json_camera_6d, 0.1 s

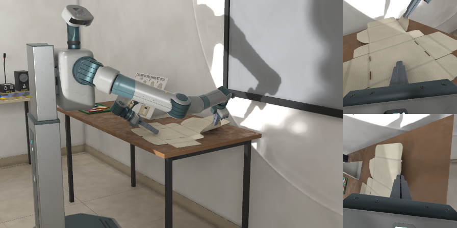R 247 50 2507, -9 59 80, 45 74 -50, 2. L -87 101 2531, 81 52 26, 18 20 -96, 0. Base. Camera 652, 0 -98 -21
{"right": {"position": [0.247, 0.050, 2.507], "rotation": [0.890, -0.318, 0.328, 0.448, 0.743, -0.497], "gripper": 0.002}, "left": {"position": [-0.087, 0.101, 2.531], "rotation": [0.556, -0.828, -0.070, 0.180, 0.202, -0.963], "gripper": 0.000}, "base": [0.000, 0.000, 0.000]}

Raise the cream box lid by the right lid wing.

{"right": {"position": [0.234, 0.025, 2.490], "rotation": [0.837, -0.481, 0.262, 0.547, 0.759, -0.354], "gripper": 0.000}, "left": {"position": [-0.087, 0.109, 2.534], "rotation": [0.577, -0.814, -0.068, 0.180, 0.208, -0.962], "gripper": 0.000}, "base": [0.000, 0.000, 0.000]}
